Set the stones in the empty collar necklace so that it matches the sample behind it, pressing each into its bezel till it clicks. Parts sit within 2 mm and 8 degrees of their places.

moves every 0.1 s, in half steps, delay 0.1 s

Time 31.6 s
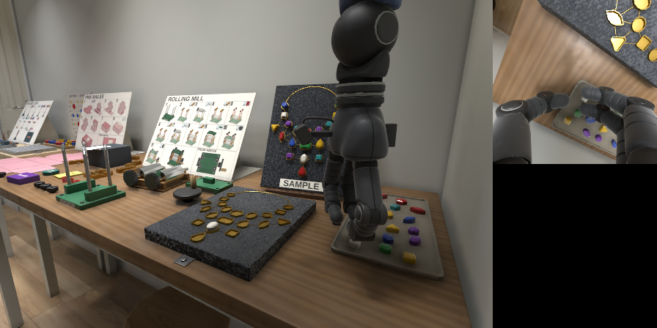C513 R538546337501600499512500599017t500480659i515519660m485519660e522362387

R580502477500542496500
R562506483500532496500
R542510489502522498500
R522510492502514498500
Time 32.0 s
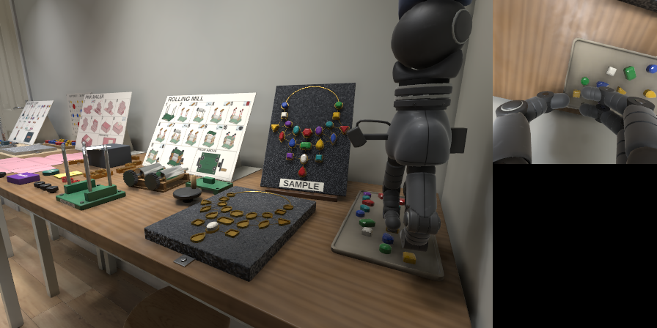C513 R554548333502600499540501592017t500480659i515519660m485519660e522370389

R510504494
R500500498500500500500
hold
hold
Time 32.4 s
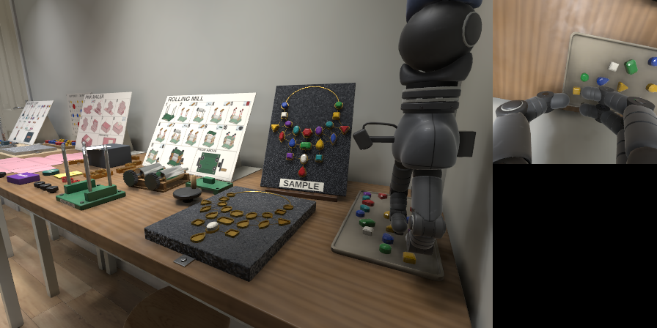C513 R555548332502600499542500591017t500480659i515519660m485519660e521373389

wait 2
R502496500498502496500
R504496500496504492500
R504496500496504490500
R504498500496504492500
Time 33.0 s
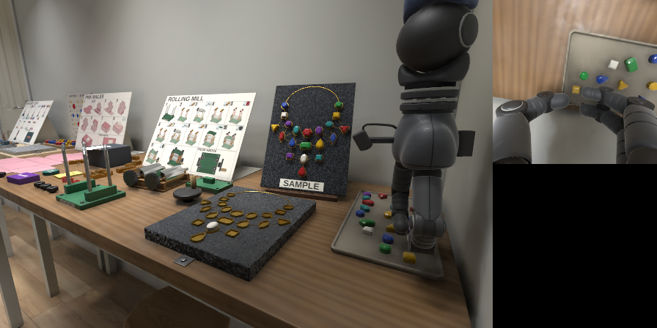C513 R556548332504600498543500590017t500480659i515519660m485519660e522372389

R502498500498502494500
R500498500498502496500
R498498500e496510510
hold
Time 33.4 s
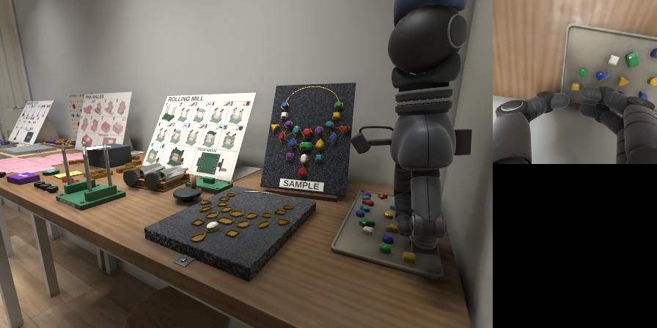C513 R557548332508600496545500589017t500480659i515519660m485519660e522370389

hold
hold
hold
hold
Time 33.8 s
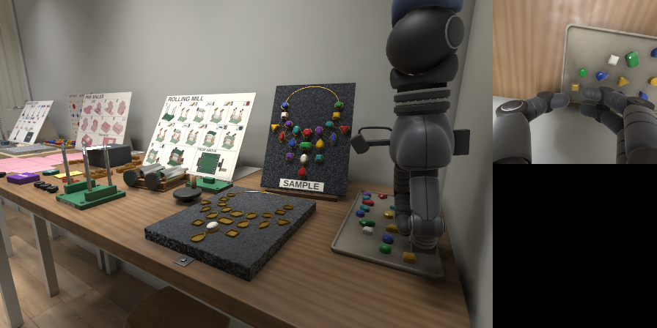C513 R557549332509600495545500589017t500480659i515519660m485519660e521371390

R498506500
R498514500
R498520500
R498518502500502500500
R496518500
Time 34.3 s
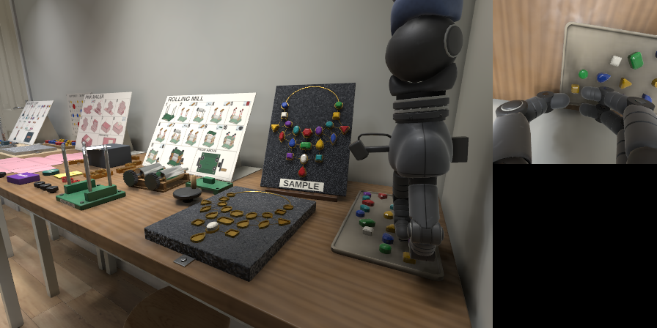C513 R557551332508600495545500589017t500480659i515519660m485519660e521374390

R496514500
R498508500
R500504500
hold
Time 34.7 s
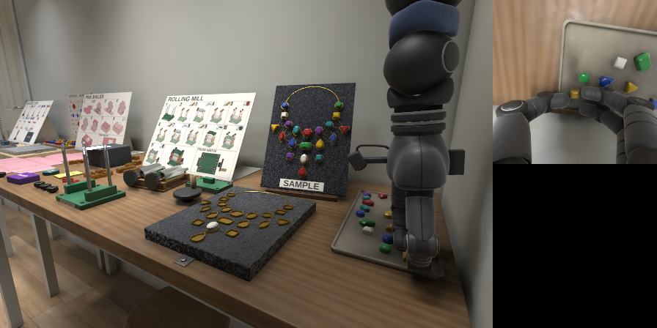C513 R557555333508600495546501589017t500480659i515519660m485519660e521378391

hold
Rt500504500i500496500m500496500
Ri500495500m500495500
Rt500504500m500495500
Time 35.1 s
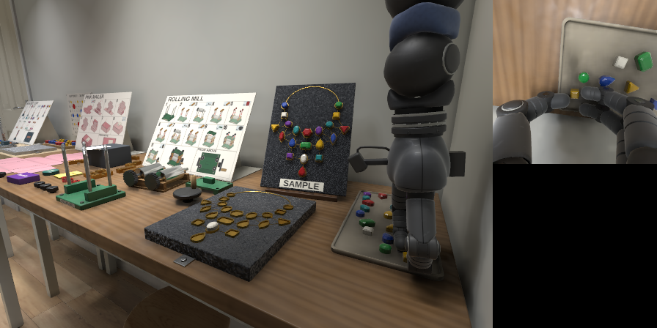C513 R557555333508600495546500589013t500482659i515518660m485517660e521378391

Rt500504500i500495500m500495500
Rt500504500i500495500m500495500
Rt500499500i500501500m500495500
Ri500500499m500495500
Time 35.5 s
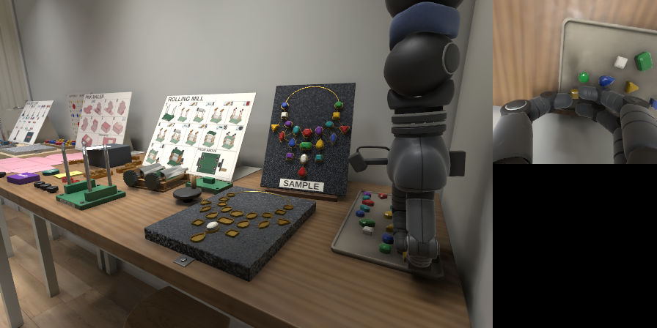C513 R557555333508600495546500589007t500484660i515514661m485512660e521378391

Rt500502498i500498499m500500499
Rt500505497i500495498m500499498
Rt500508496i500494497m500498497
Ri500493497m500497498
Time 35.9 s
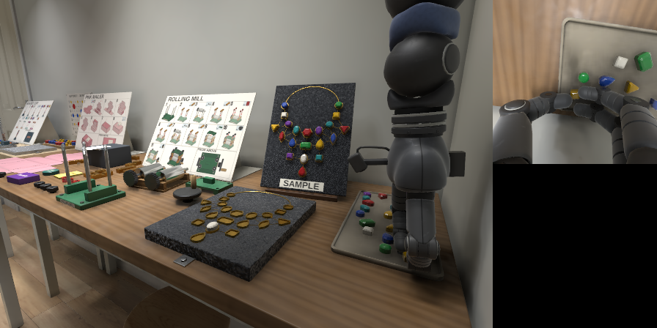C513 R557555333508600495546500589005t500484659i515514660m485509659e521378391

hold
hold
hold
Ri500492496
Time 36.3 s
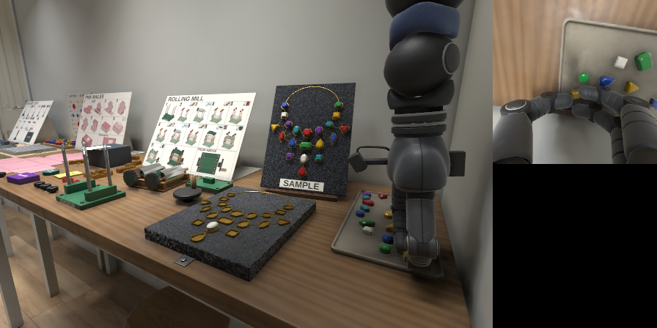C513 R557555333508600495546500589003t500485659i515515661m485506657e521378391

R498500500
hold
hold
R498490500
R494478502
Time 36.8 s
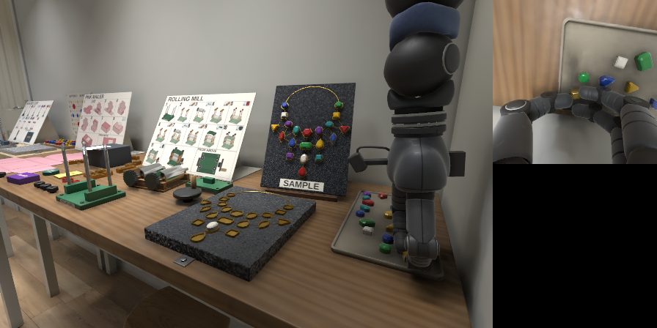C513 R557555333508600495546500589003t500485659i515515660m485506657e521378391

R482468514500502500500e500470502
R466464528500506500500
R439460545500508500500
R421464561500510498500
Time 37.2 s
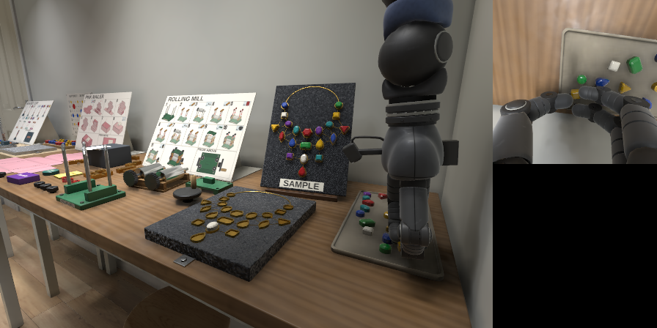C513 R554551335508600495548500588003t500485659i515515661m485506657e521371391

R411482567500512500500
R411492569500512500500
R411498569500512502500
R411500569500514502500
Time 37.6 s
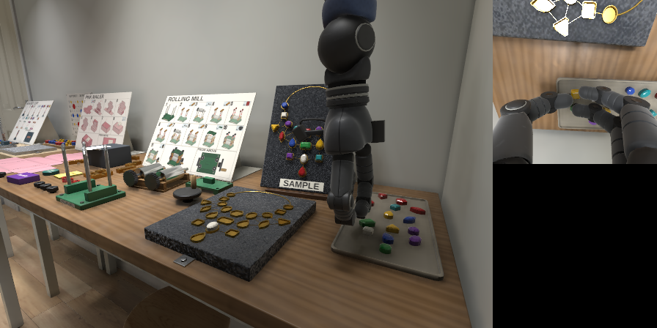C513 R536546348509600495554499584003t500485659i515515661m485506657e520358391

R421498559500512500500
R431500551500510500500
R447502537
R464502527500504500500
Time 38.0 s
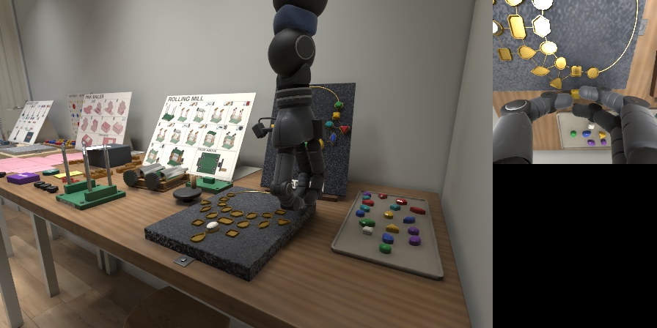C513 R519546361508600495561499579003t500485659i515515661m485506657e520353391

R480500514e504506494
R490500506500502502500
hold
R498498498
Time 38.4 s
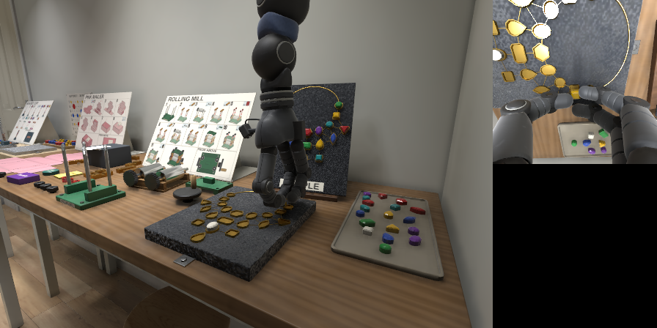C513 R514547365507600494563500578003t500485659i515515661m485506657e520353390

hold
R498498500500500498500
hold
hold
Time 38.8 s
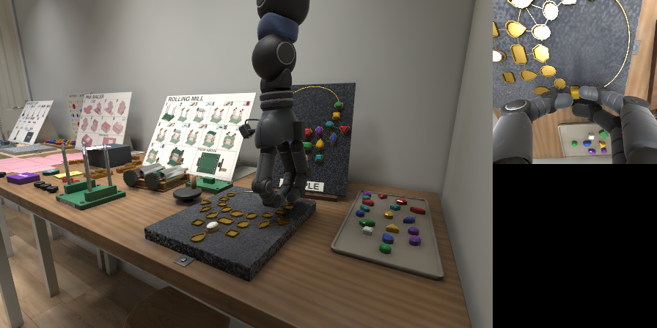C513 R514547365508600494563500577003t500486659i515515661m485506657e520353390

hold
Rt500506497i500491495
hold
R500496496
hold
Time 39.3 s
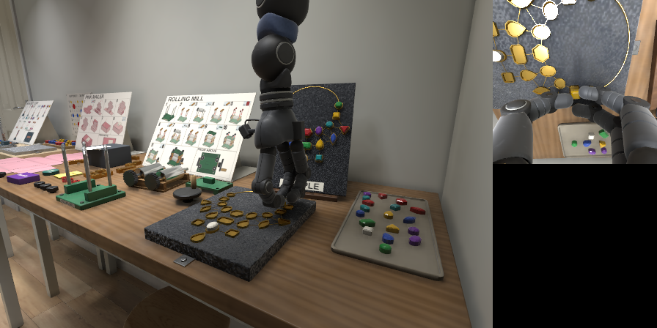C513 R514547365508600494563500577003t500485659i515515661m485506657e520353390

R498498496
hold
hold
R498502498
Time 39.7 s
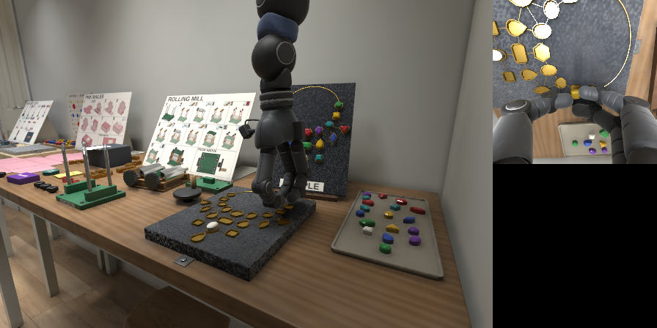C513 R514547365508600494563500577003t500485659i515515661m485506657e520354390

R498508498
R498510500
R498508500
R498506498
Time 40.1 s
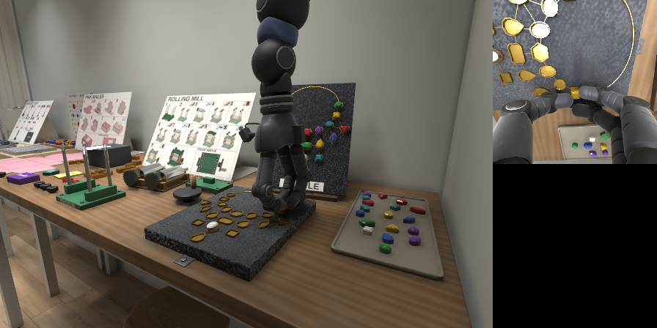C513 R514549365508600494563500577003t500486659i515515661m485506657e520355390

R498506498t500504498i500493496
Rt500501499i500498499
Rt500499500i500501500m500501500
Rt500498500i500502501m500502500
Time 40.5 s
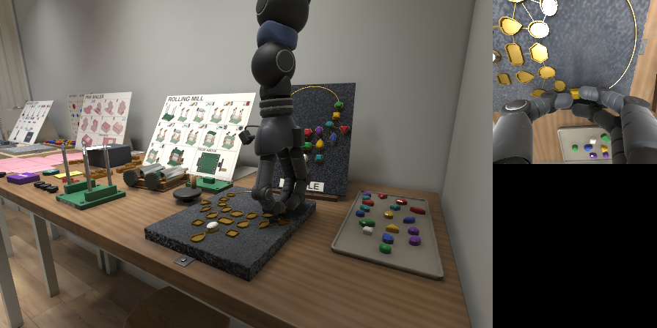C513 R514550365508600494563500577003t500485659i515515660m485506657e520357390

R500500498t500496500i500504500m500504500
Rt500495500i500505500m500505500
Rm500509502
Ri500501500m500508502
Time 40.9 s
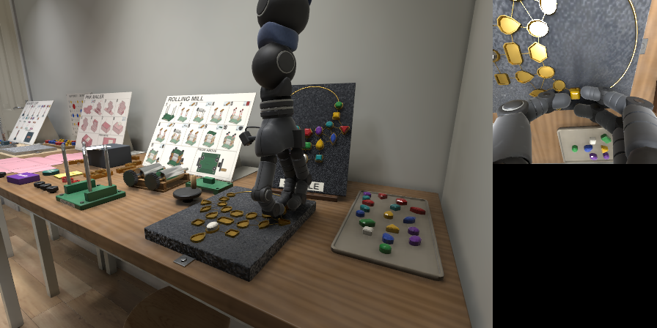C513 R514551365508600494563500577011t500481659i515519660m485510657e520357391

Ri500499500
Rm500504502
Rm500502501
hold
hold
